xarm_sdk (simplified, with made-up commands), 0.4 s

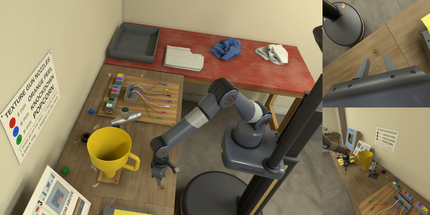R 452 346 81, -15 3 -99, 20 98 0, 41. Base. Camera 430 1049 1186, 7 -73 -68, -98 -19 10
arm.set_servo_cartesian([452.3, 345.9, 80.6, 179.9, -8.6, 168.5])
arm.set_gripper_position(320)
base.move(0.0, 0.0, 0.0)

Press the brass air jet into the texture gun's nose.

arm.set_servo_cartesian([443.8, 341.2, 47.6, 179.7, -8.8, 169.0])
arm.set_gripper_position(238)
